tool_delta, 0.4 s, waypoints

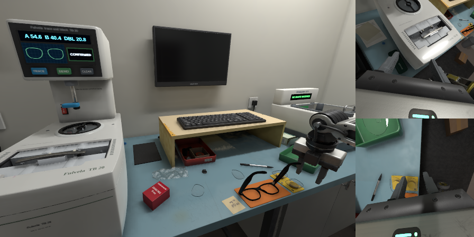R 451 331 417, 13 98 15, 53 6 -85, 43. L -428 112 166, 34 67 66, 89 0 -45, 80. Base. Head -20 17. Camera 386, 0 29 96, 100 0 0

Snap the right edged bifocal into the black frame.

R496486521491487523500 L500500500 B500500500
